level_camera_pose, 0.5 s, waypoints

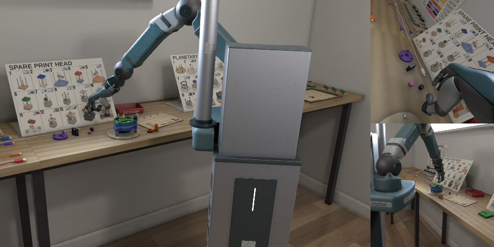R -341 495 1457, 0 100 0, -93 0 36, 14, tips 17 26 107, 17 67 108, 6 43 73. Base. Camera 558, 1 33 94, 100 -4 0
R415624614500600500407500536014t500500500i500500500m500500500 B500500500

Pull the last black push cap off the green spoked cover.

R443615611500600500406500534014
